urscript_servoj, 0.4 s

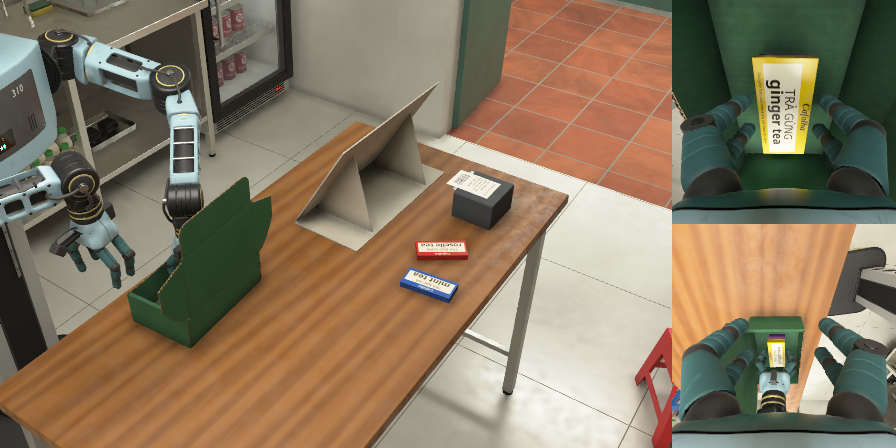R joints 96 51 -91 109 97 -88 -114, 453 -172 1016, 1 8 -100, -99 13 0, 72, tips 19 -45 131, 19 44 131, -19 44 131, -19 -44 131. L joints 82 12 -106 71 -92 71 53, 507 30 834, -1 -1 -100, 99 -13 0, 69, tips 19 43 131, 19 -42 131, -19 -42 131, -19 42 131. Torso joints 716. Base. Camera 1302 -1032 1984, -32 73 -61, 92 39 0
servoj([1.6772, 0.8904, -1.5925, 1.9002, 1.6885, -1.5343, -1.9973]) # right
rq_move(90) # right
set_thumb([0.019, -0.045, 0.131]) # right
set_index([0.019, 0.044, 0.131]) # right
set_middle([-0.019, 0.044, 0.131]) # right
set_ring([-0.019, -0.044, 0.131]) # right
servoj([1.4259, 0.2127, -1.8477, 1.2419, -1.6031, 1.2309, 0.9192]) # left
rq_move(97) # left
set_thumb([0.019, 0.043, 0.131]) # left
set_index([0.019, -0.042, 0.131]) # left
set_middle([-0.019, -0.042, 0.131]) # left
set_ring([-0.019, 0.042, 0.131]) # left
set_torso([0.716])
set_base([0.000, 0.000, 0.0000])

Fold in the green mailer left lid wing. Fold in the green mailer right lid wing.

servoj([1.6240, 0.7700, -1.5605, 1.4869, 1.7104, -1.5084, -2.2914]) # right
rq_move(89) # right
set_index([0.019, 0.045, 0.131]) # right
set_middle([-0.019, 0.045, 0.131]) # right
set_ring([-0.019, -0.045, 0.131]) # right
servoj([1.5695, 0.3846, -1.7877, 1.4862, -1.5468, 1.3415, 0.9642]) # left
rq_move(90) # left
set_thumb([0.019, 0.044, 0.131]) # left
set_index([0.019, -0.044, 0.131]) # left
set_middle([-0.019, -0.044, 0.131]) # left
set_ring([-0.019, 0.045, 0.131]) # left
set_torso([0.717])
set_base([0.000, 0.000, 0.0001])
